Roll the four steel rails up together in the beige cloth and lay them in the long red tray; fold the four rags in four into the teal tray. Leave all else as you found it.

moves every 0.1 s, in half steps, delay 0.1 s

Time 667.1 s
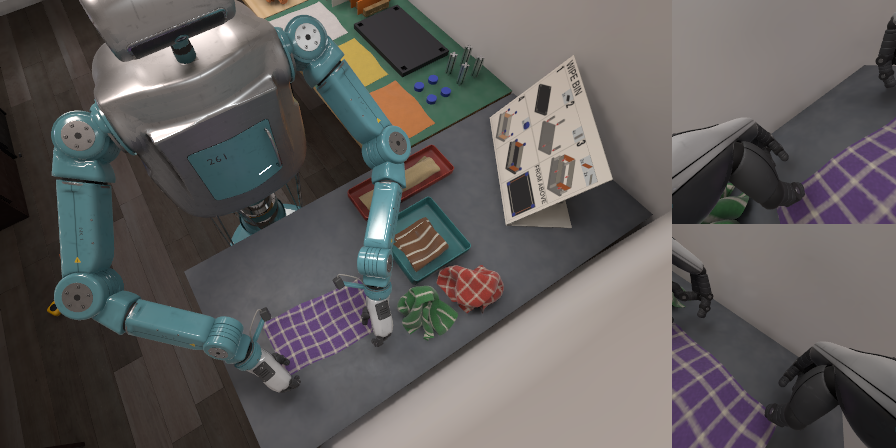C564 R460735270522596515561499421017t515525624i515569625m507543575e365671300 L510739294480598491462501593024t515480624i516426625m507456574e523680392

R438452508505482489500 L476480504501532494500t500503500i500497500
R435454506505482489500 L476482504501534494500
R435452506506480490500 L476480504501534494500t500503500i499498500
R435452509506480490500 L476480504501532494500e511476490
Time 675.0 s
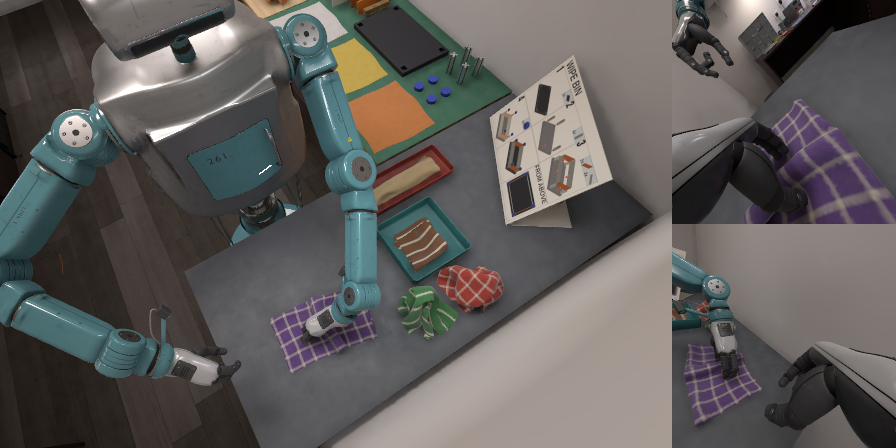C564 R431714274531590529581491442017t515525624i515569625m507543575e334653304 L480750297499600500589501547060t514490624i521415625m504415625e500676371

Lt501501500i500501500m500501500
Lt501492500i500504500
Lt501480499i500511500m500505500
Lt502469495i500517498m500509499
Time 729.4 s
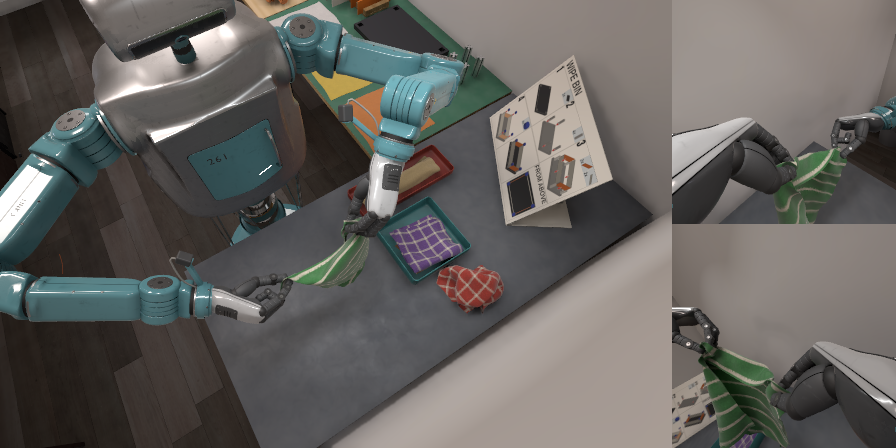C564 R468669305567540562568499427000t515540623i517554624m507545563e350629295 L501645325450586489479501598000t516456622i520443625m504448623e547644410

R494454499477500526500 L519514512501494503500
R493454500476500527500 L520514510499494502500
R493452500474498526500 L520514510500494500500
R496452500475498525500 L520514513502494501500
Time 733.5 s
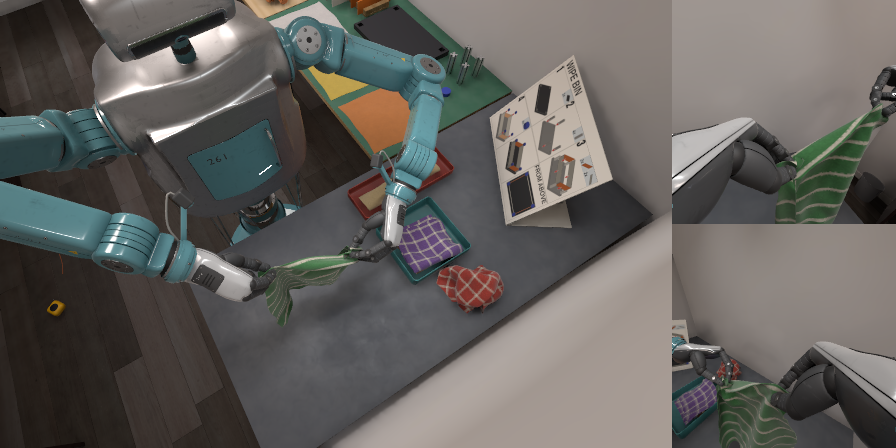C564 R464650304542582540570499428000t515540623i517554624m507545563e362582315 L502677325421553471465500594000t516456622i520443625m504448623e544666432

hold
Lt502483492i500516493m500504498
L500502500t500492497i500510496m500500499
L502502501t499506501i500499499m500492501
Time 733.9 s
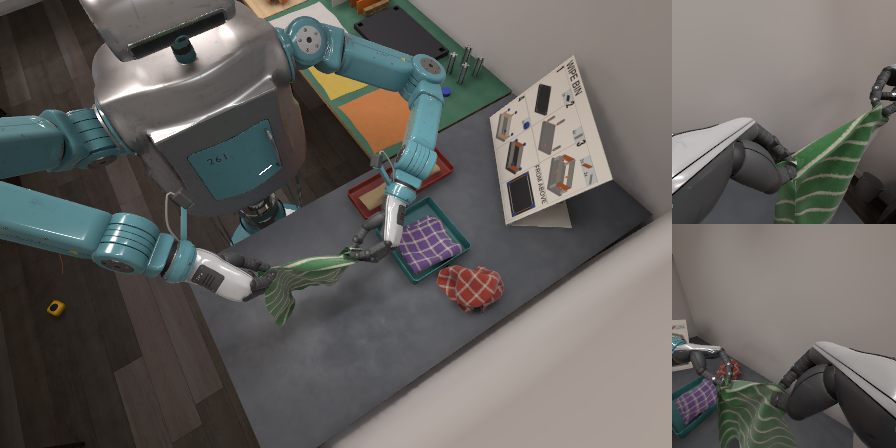C564 R464650304542582540570499428000t515540623i517554624m507545563e362582315 L502677324421553471465500594000t517457622i522443625m504448623e544666432

Lt498509502i499498500m500493502
L502502501t498516502i500492500m500488502
L502504501499500502500t499509502i500496501m500495501
L504512500497500505500t500509500i500493500m500493500
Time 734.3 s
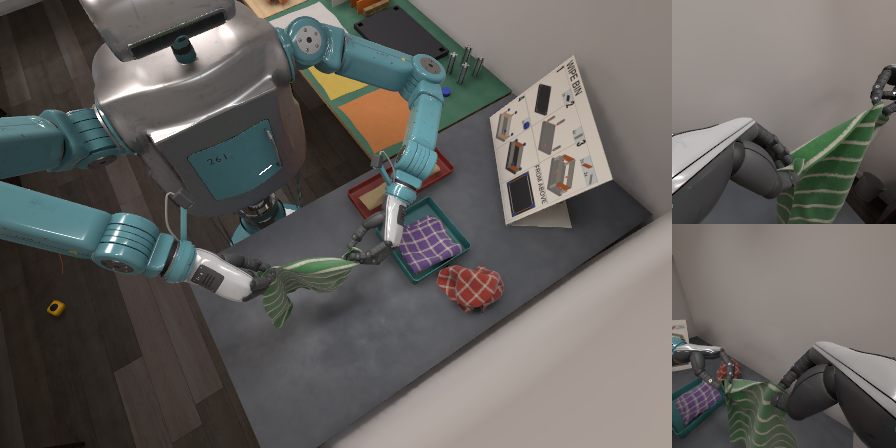C564 R464650304542582540569499428000t515540623i517554624m507545563e362582315 L502678325420553471465500594014t515467624i521439625m504438625e544666432

L506520501495500511500t500502500i500498500m500499500
L506530501493498519500t500506500i500493500m500494500
L508540503491498522500t500502500i500498500m500498500
L510544504489498526500t500507500i500493500m500493500
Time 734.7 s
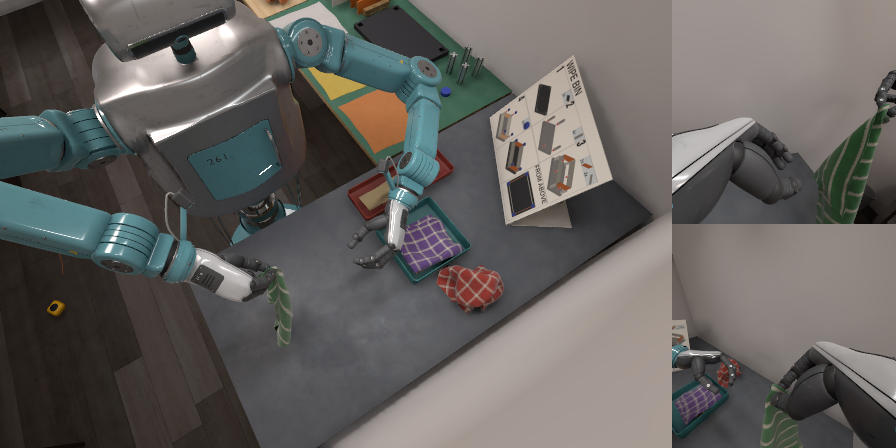C564 R464650304542582540570499428000t515540623i517554624m507545563e361582315 L504683325415541468465500594027t515474624i521432625m504433625e542671435

L511546502489496529500t500502500i500499500m500498500
L511548502489496529500t500506500i500494500m500494500
L510546504490498527500
L506528501492498516500
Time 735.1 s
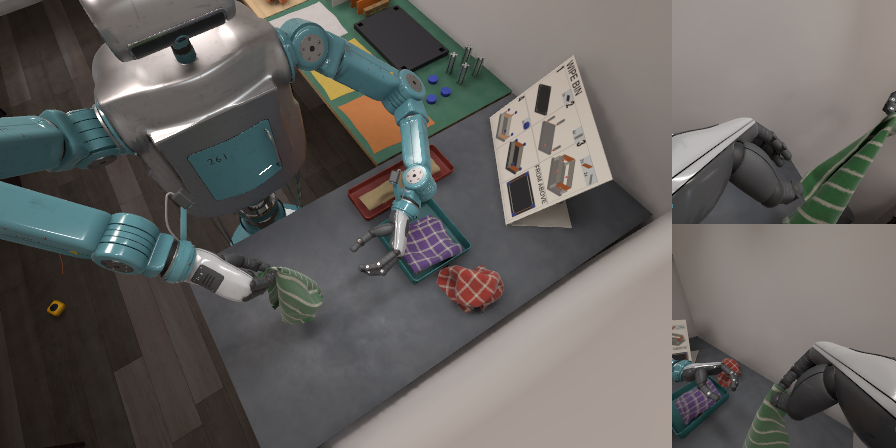C564 R464650304542582540570499428000t515540623i517554624m507545563e361582315 L506692325409520463463500593037t515479624i521427625m504427625e533684437

L502510501
L500500500500500500500
hold
hold
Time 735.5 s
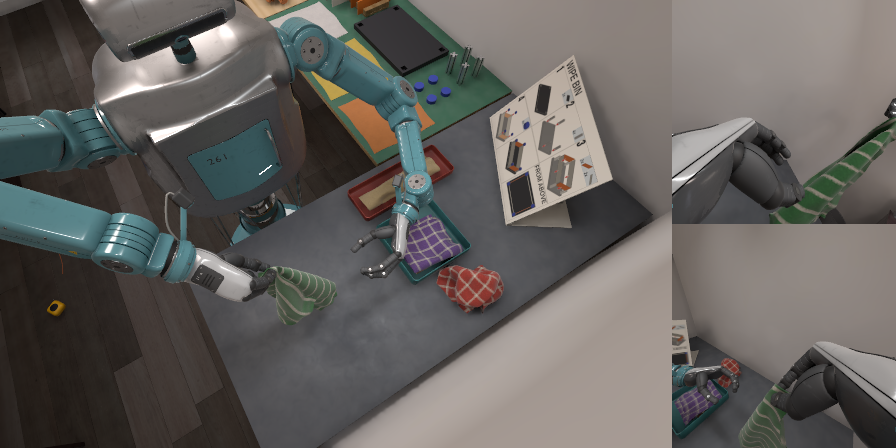C564 R464650304542582540570499428000t515540623i517554624m507545563e361582315 L506693325409517463462500593039t515480624i521426625m504426625e531686437

hold
Lt501502501i500497501m500501499
Lt500510502i498488502m500514491
Lt500521501i496480501m501527473
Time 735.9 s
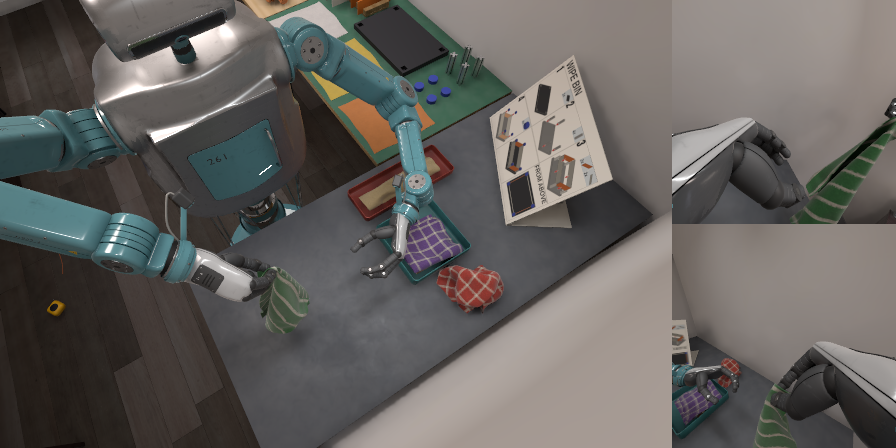C564 R464650304542582540570499428000t515540623i517554624m507545563e361582315 L506694325409517463462500593041t515481625i521424626m504427625e531686437

Lt500526499i495478499m502528462
Lt501523497i496480496m502515464
Lm501503478
Lt500506498m500502490
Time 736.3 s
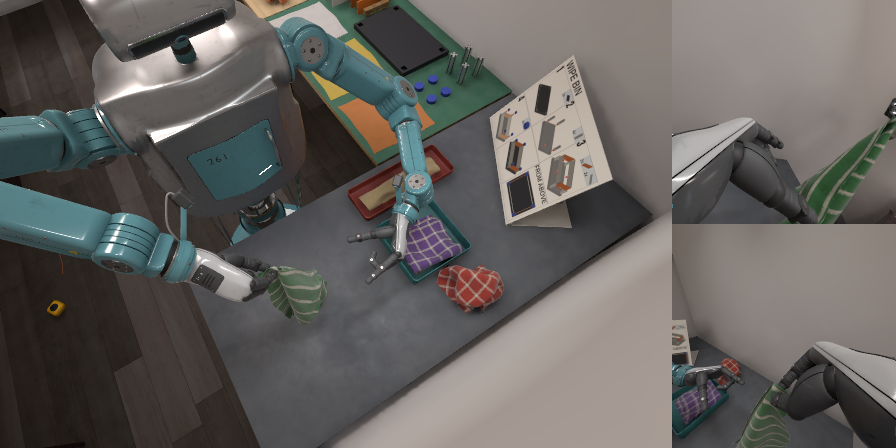C564 R464650304542582540570499428000t515540623i517554624m507545563e361582315 L506693325409517463462500593068t515510624i516398625m506455581e531686437

Lm500501494
Lm500501495
Lm500500497
hold
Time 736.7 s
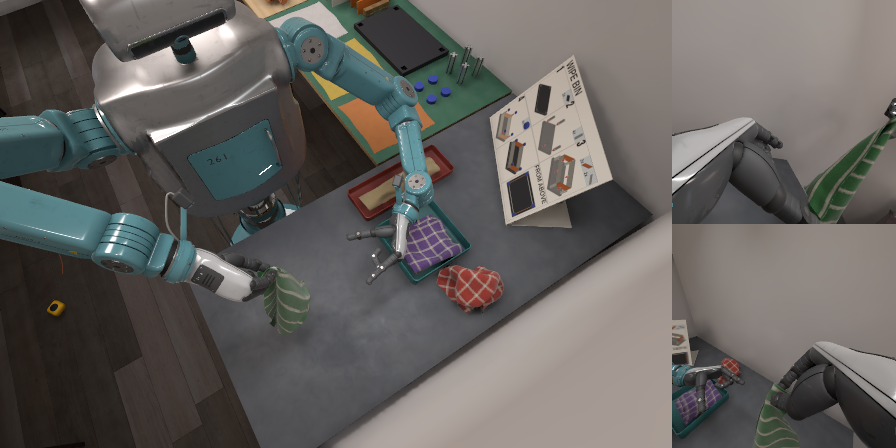C564 R464650304542582540570499428000t515540623i517554624m507545563e361582315 L506693325409517463462500593070t515512623i515399625m506456575e531686437

Re491516487
Re483530475
Re480540468
R500500500e479546466
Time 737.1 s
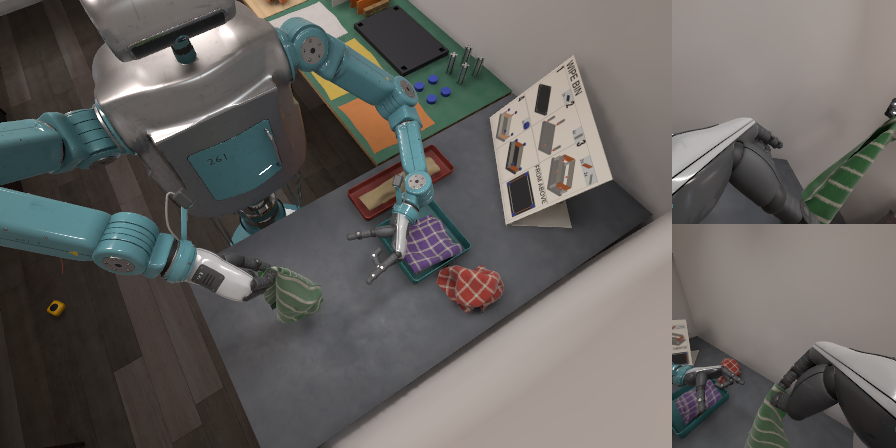C564 R464650304542582540570500428000t515540623i517554624m507545563e359587310 L506693325409518463462500593070t515512623i515399625m506457575e531686437

Re480554464
Re481562462
Re485564464
Re487564468
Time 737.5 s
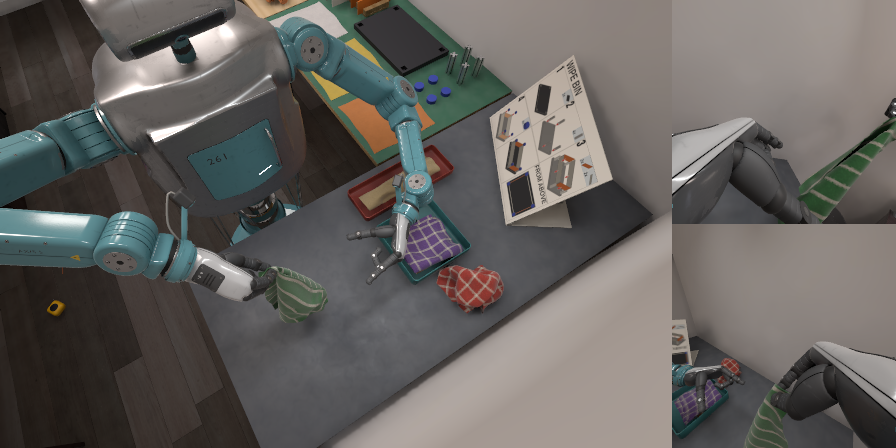C564 R464650304542582540569500428000t515540623i517554624m507545563e355600303 L506693325409518463462500593070t515512623i515399625m506457575e531686437

Re492564471
Re495566474
Re500564477
Re504564479
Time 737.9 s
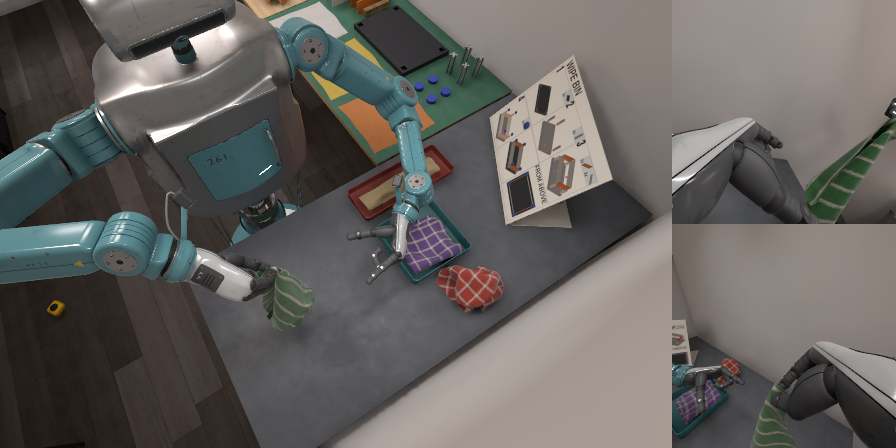C564 R464650304542582540569500428000t515540623i517554624m507545563e353613297 L506694325409518463462500593070t515512623i515399625m506457575e531686437

Re504562482
Re510564485 Le500500500
Re513564487
Re516564489 L500500500
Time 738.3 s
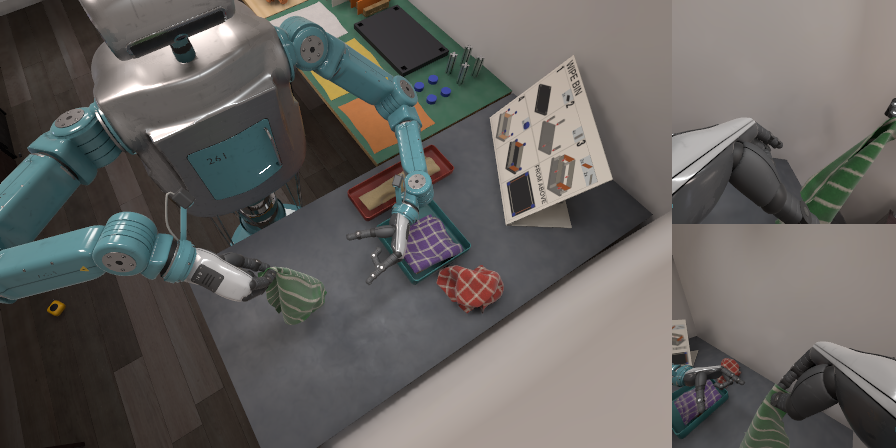C564 R464650304542582540569500428000t515540623i517554624m507545563e355627294 L506694325409517463462500593070t515512623i515399625m506457575e531686437

Re517564492
Re522558495
hold
hold
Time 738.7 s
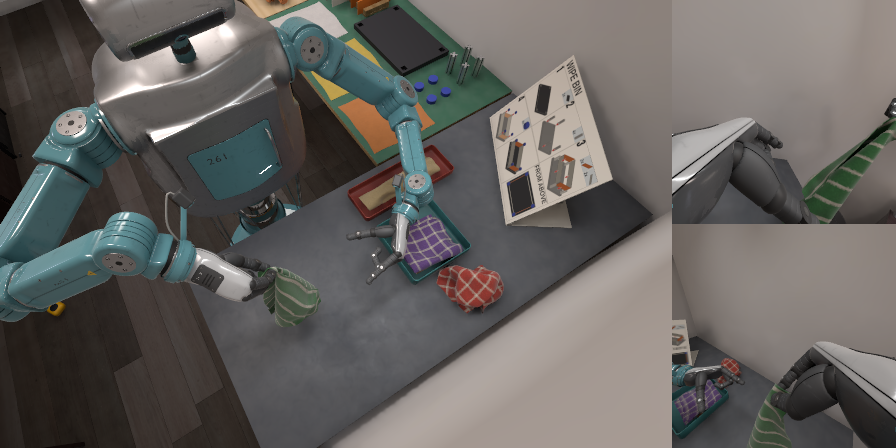C564 R464650304542582540569500428000t515540623i517554624m507545563e359638292 L506694325409518463462500593070t515512623i515399625m506457575e531686437

hold
hold
hold
hold
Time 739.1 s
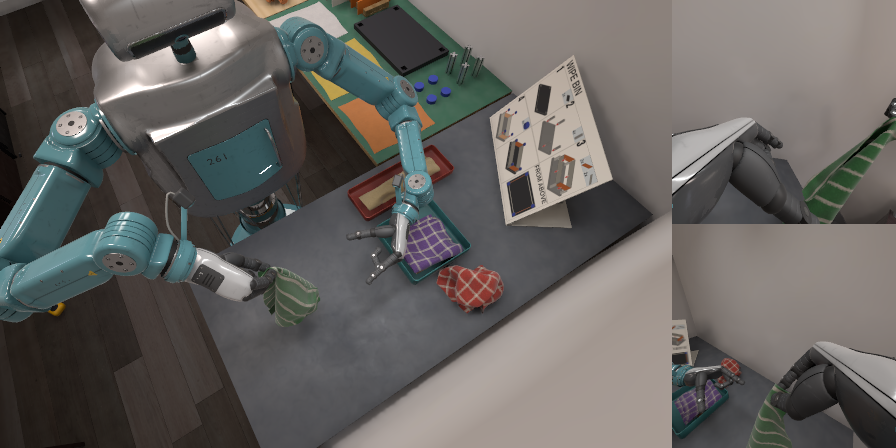C564 R464650304542582540570500428000t515540623i517554624m507545563e359638292 L506694325409517463462500593070t515512623i515399625m506457575e531686437

hold
hold
hold
hold
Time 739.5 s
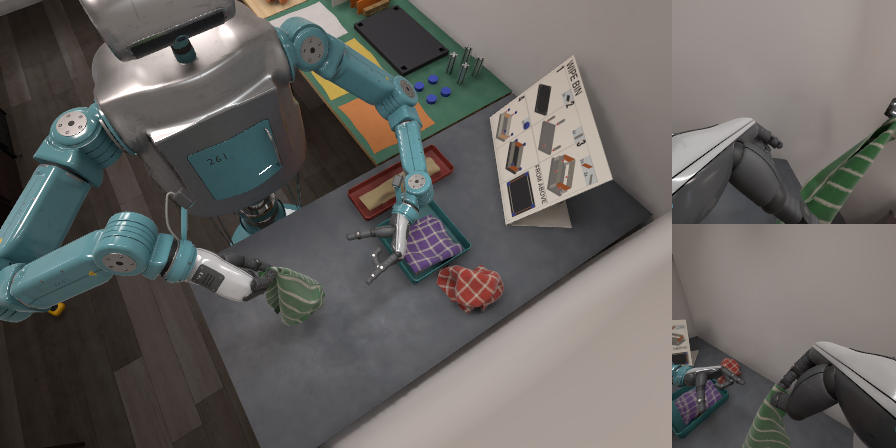C564 R464650304542582540570500428000t515540623i517554624m507545563e359638292 L506694325409517463462500593070t515512623i515398625m506457575e531686437

hold
hold
hold
hold
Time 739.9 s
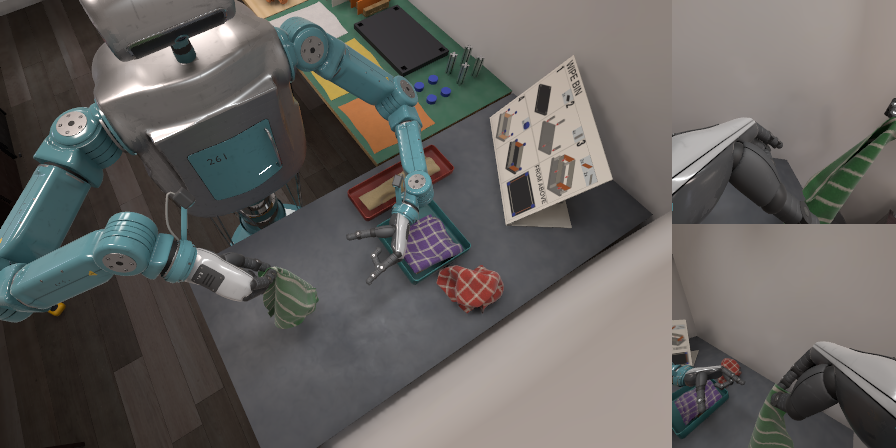C564 R464650304542582540570500428000t515540623i517554624m507545563e359638292 L506694325409517463462500593070t515512623i515398625m506457575e531686437

hold
hold
hold
hold
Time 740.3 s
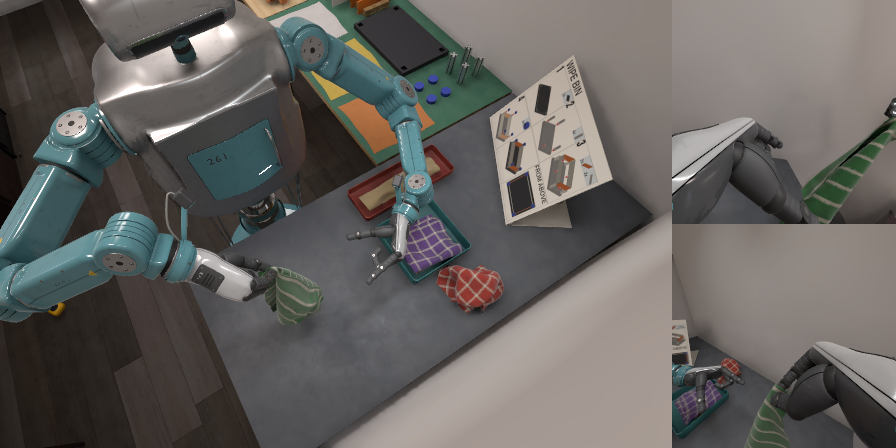C564 R464650304542582540570500428000t515540623i517554624m507545563e359638292 L506694325409517463462500593070t515512623i515398625m506457575e531686437

hold
hold
hold
hold
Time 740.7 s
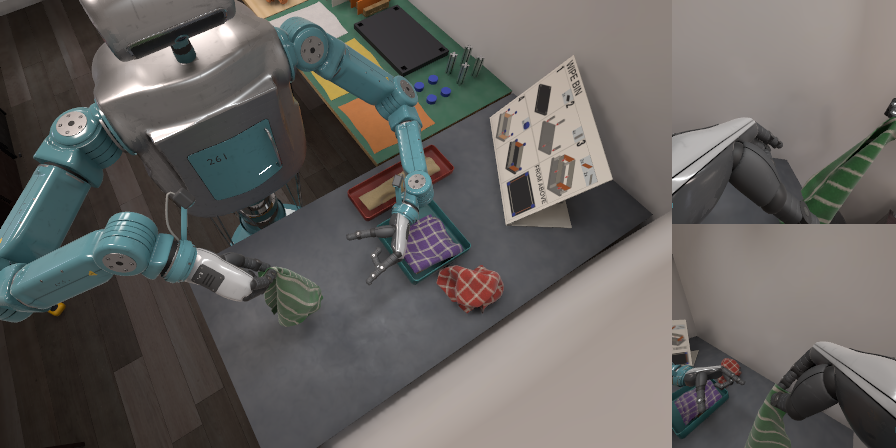C564 R464650304542582540570500428000t515540623i517554624m507545563e359638292 L506694325409517463462500593070t515512623i515398625m506457575e531686437

hold
hold
hold
hold
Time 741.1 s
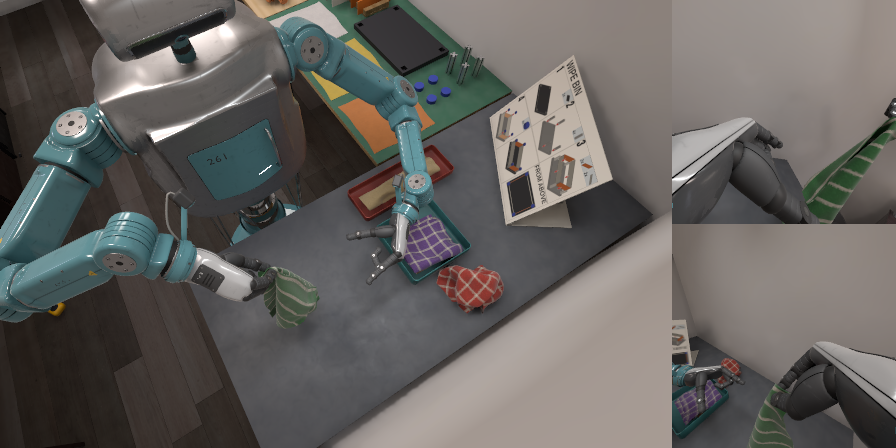C564 R464650304542582540570500428000t515540623i517554624m507545563e359638292 L506694325409517463462500593070t515512623i515398625m506457575e531686437

hold
hold
hold
hold
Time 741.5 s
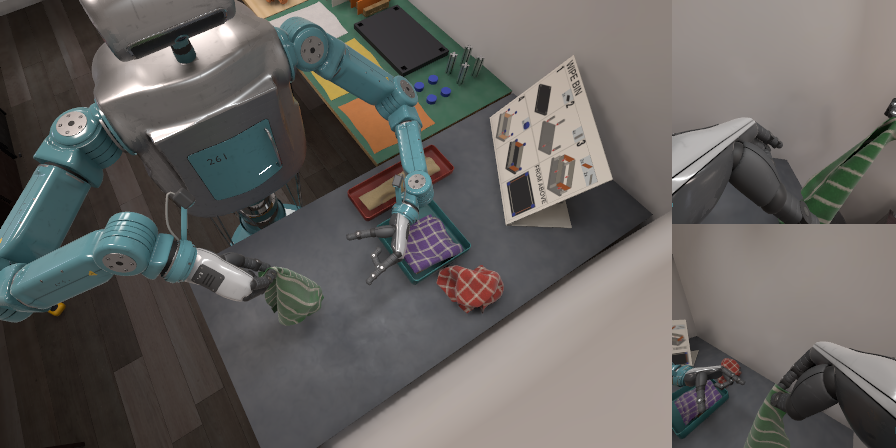C564 R464650304542582540570500428000t515540623i517554624m507545563e359638292 L506694325409517463462500593070t515512623i515398625m506457575e531686437

hold
hold
hold
hold
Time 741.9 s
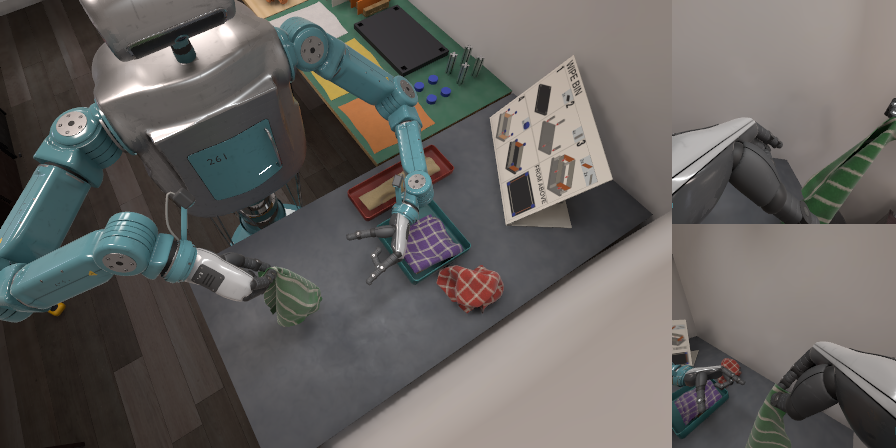C564 R464650304542582540570500428000t515540623i517554624m507545563e359638292 L506694325409517463462500593070t515512623i515398625m506457575e531686437

hold
hold
hold
hold
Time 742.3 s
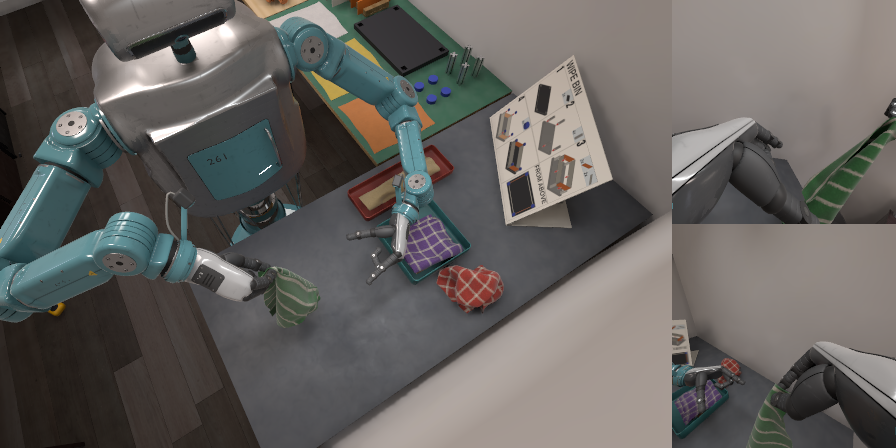C564 R464650304542582540570500428000t515540623i517554624m507545563e359638292 L506694325409517463462500593070t515512623i515398625m506457575e531686437

hold
hold
hold
hold
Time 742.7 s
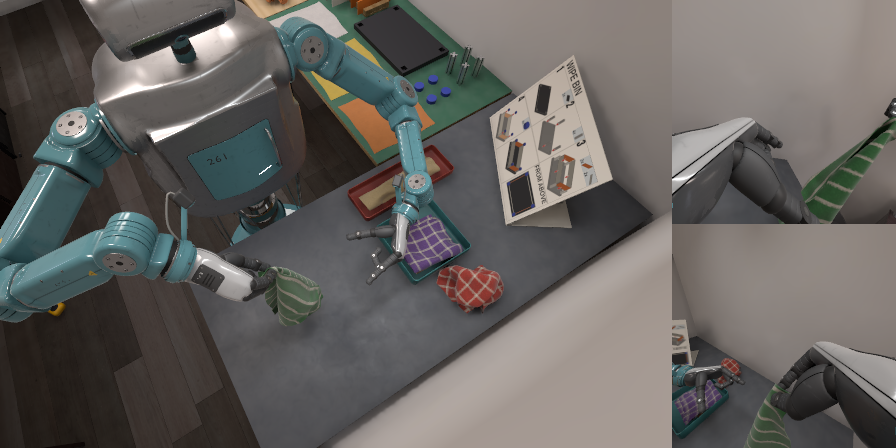C564 R464650304542582540570500428000t515540623i517554624m507545563e359638292 L506694325409517463462500593070t515512623i515398625m506457575e531686437

hold
hold
hold
hold
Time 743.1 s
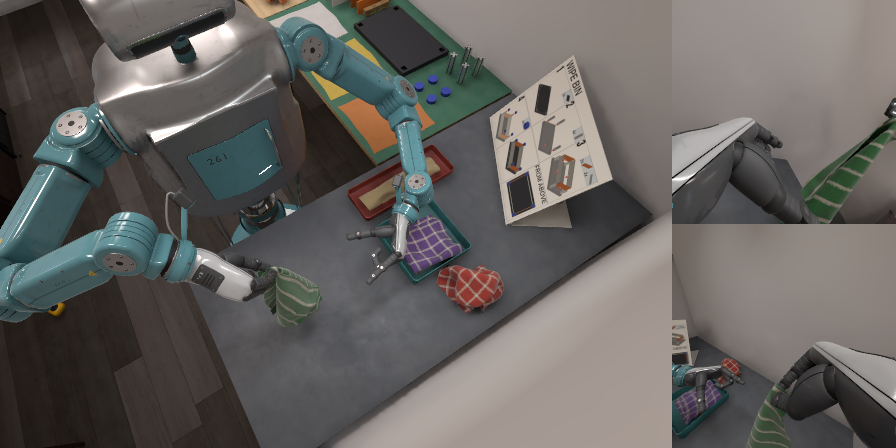C564 R464650304542582540570500428000t515540623i517554624m507545563e359638292 L506694325409517463462500593070t515512623i515398625m506457575e531686437

hold
hold
hold
hold
hold
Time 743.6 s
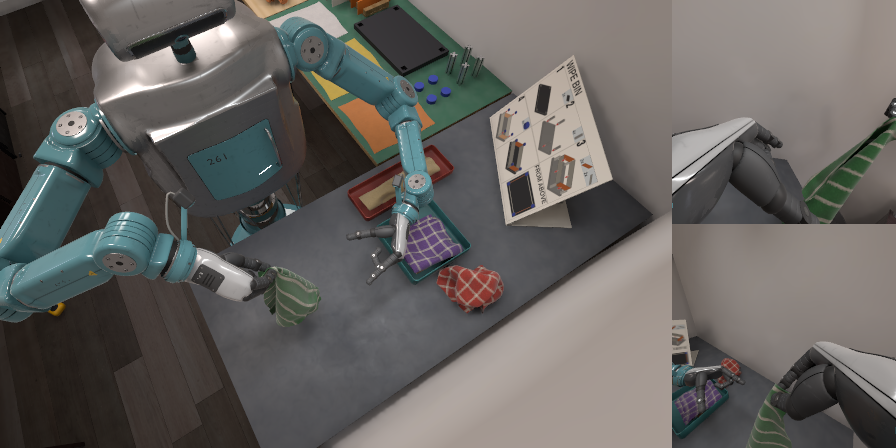C564 R464650304542582540570500428000t515540623i517554624m507545563e359638292 L506694325409517463462500593070t515512623i515398625m506457575e531686437

hold
hold
hold
hold
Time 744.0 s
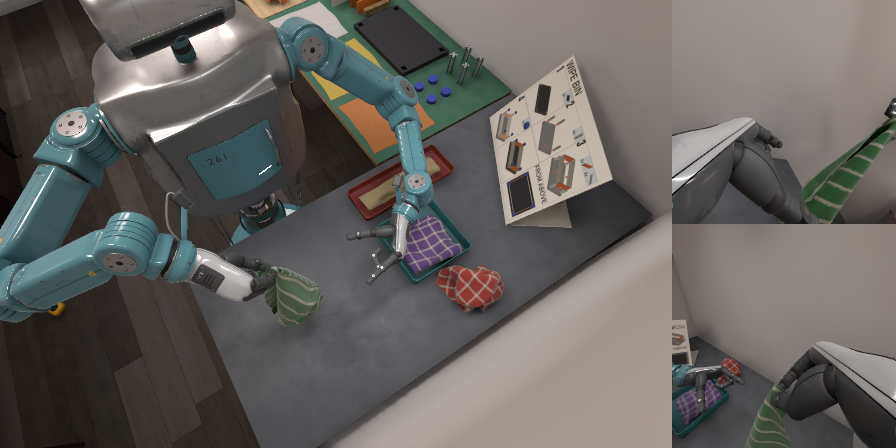C564 R464650304542582540570500428000t515540623i517554624m507545563e359638292 L506694325409517463462500593071t515512623i515397625m506457575e531686437

hold
hold
hold
hold
hold
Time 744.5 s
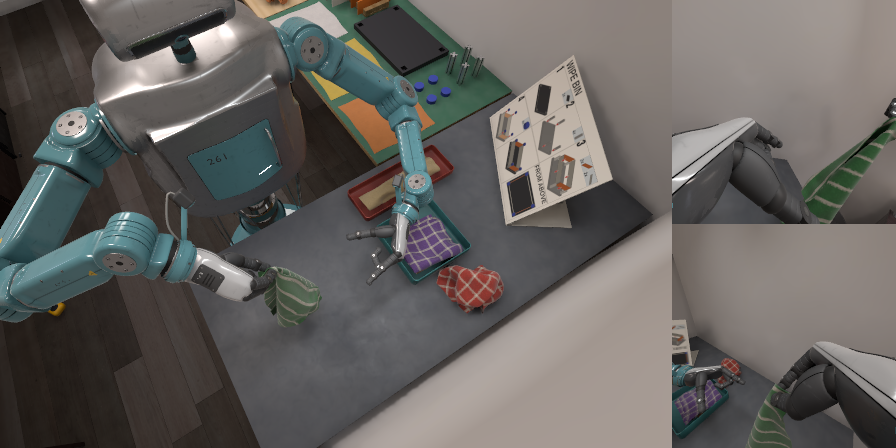C564 R464650304542582540570500428000t515540623i517554624m507545563e359638292 L506694325409517463462500593071t515512623i515397625m506457575e531686437

hold
hold
hold
hold
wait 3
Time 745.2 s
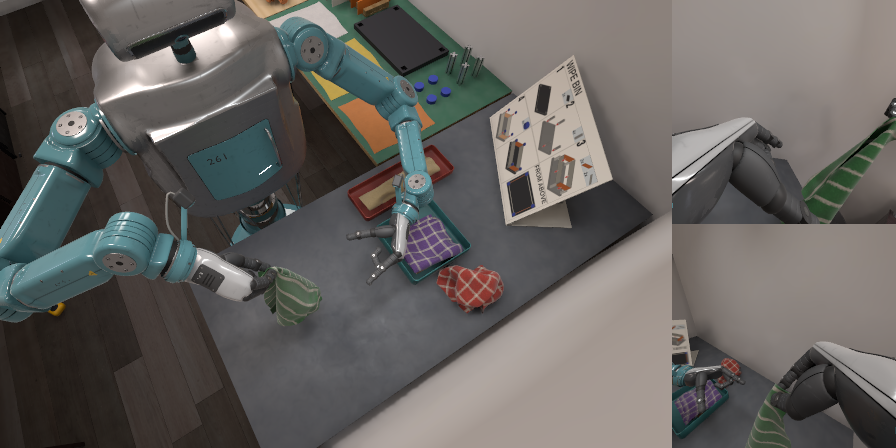C564 R464650304542582540570500428000t515540623i517554624m507545563e359638292 L506694325409517463462500593071t515512623i515397625m506457575e531686437

hold
hold
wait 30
L497506498496498502500t500497501i500501500
L490514496494498506500t500494502i500504501
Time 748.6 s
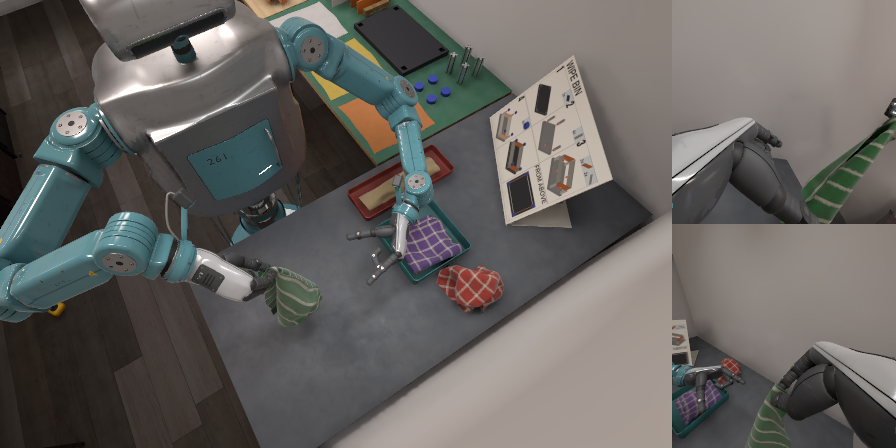C564 R464650304542582540570500428000t515540623i517554624m507545563e359638292 L506694325409517462462501592071t515512623i515397625m506457575e530687437

L489516495493498507500t500491502i500504501m500500499
L490516496492496505500t500494501
L489516495492496505500t500497501
L490516494491498506500t500492502i500504501m500500498
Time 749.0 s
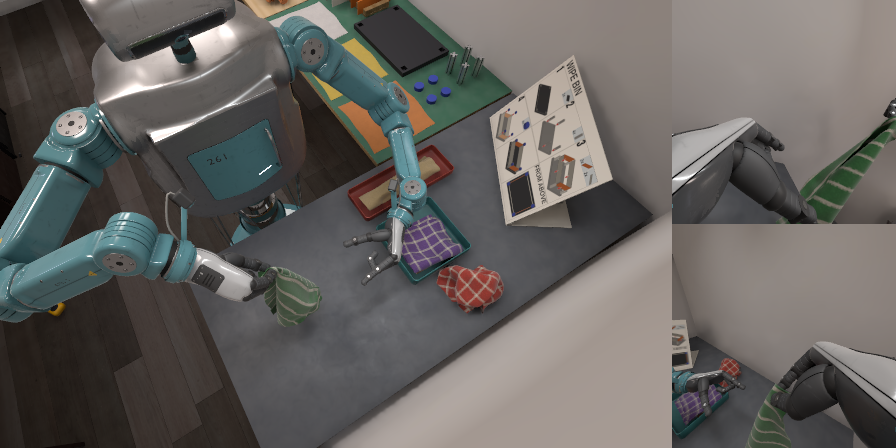C564 R464650304542582540570500428000t515540623i517554624m507545563e359638292 L503697324409510459460504591059t515504625i516404627m506457574e525692437

L490516494491498506500t500497500i500498499m500500501
L489516495491496506500t500499499i500500498m500500501
L490514496491496506500i500502498
L489514495494498506500t500499499i500504498
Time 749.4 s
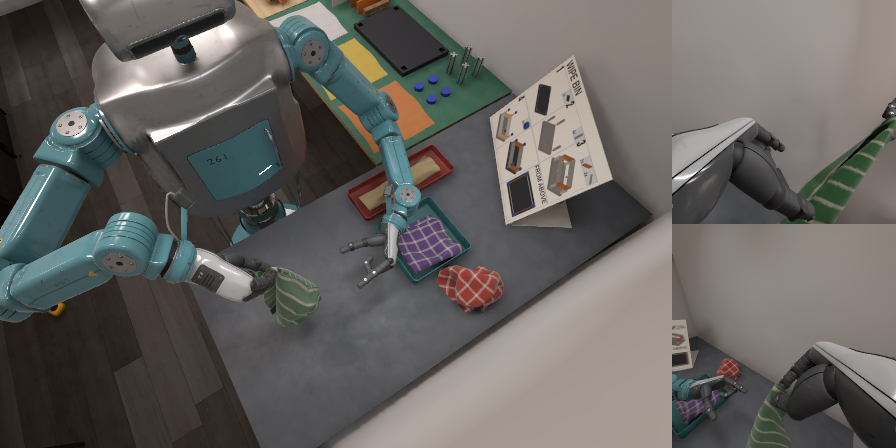C564 R464650304542582540570500428000t515540623i517554624m507545563e359638292 L501700323410504457458508590055t515501625i516406627m506457574e520696435

L490516494494498506500i500501499
L489516495491498506500t500494500i500505500
L489516495491498506500
L490514494491496506500t500494500i500506500
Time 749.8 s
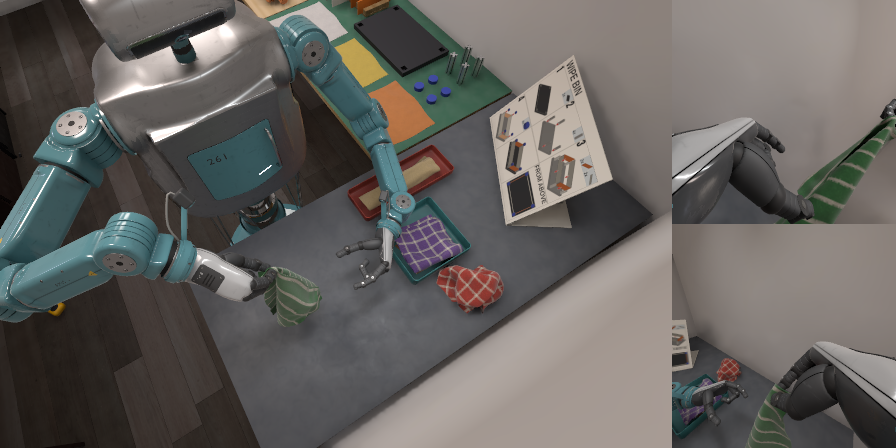C564 R464650304542582540570500428000t515540623i517554624m507545563e359638292 L499703322410498456456511589049t515498625i516411625m506457574e513701433

L489516495492496505500i500505500
L490516496492498505500t500494500i500505500
L489514495491498506500t500496500i500505500
L490516494493498507500t500494500i500505500
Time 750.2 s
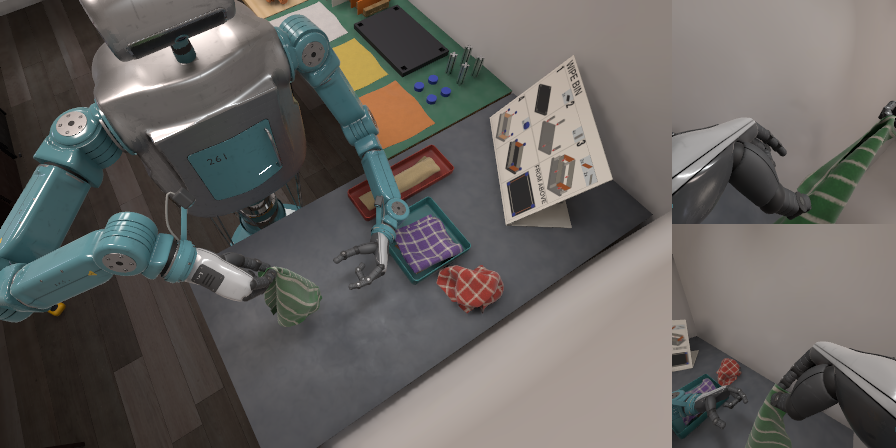C564 R464650304542582540570499428000t515540623i517554624m507545563e359638292 L497706321411491454454514587040t515492625i516418625m506457574e507704431

L490516494494498506500t500497500i500505500
L490514494492496505500t500494500i500505500
L489514495491496506500t500497500i500505500
L489516495491498506500t500494500i499505500
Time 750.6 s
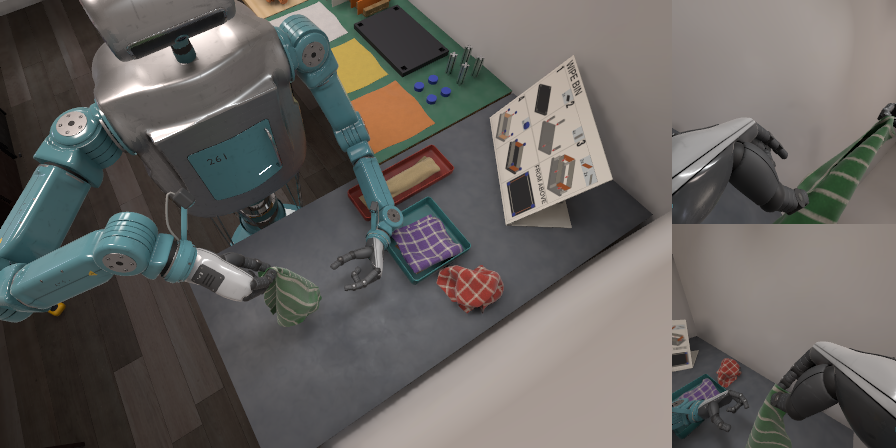C564 R464650304542582540570499428000t515540623i517554624m507545563e359638292 L495709319413483453450517585031t515486625i516424625m506457574e499707427

L490516494491498506500t500496500i499505500
L490514494494498506500t500494500i500505500
L487510494495498504500i500504500
L484506492495498504500t500495500i500505500
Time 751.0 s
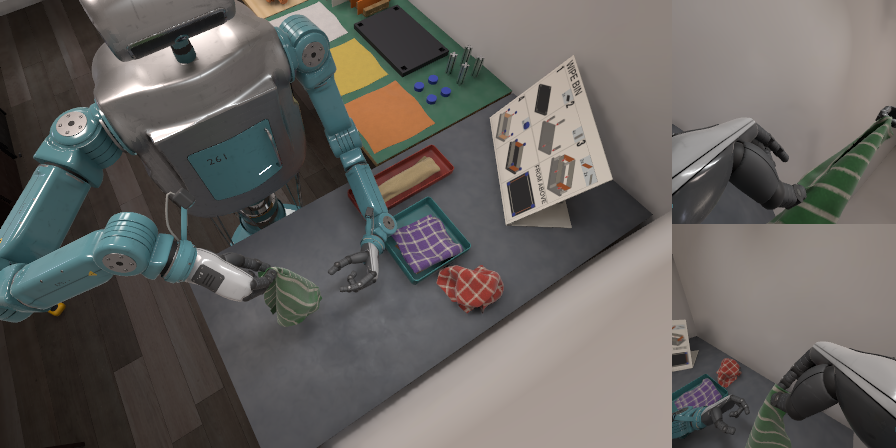C564 R464650304542582540570500428000t515540623i517554624m507545563e359638292 L492712318415478453448520583022t515480625i515430626m506457574e494709423

L480502490t500495500e491502492
L480498487t500495500i500504500
L480494487t500495500
L480494487t500497499i500503499
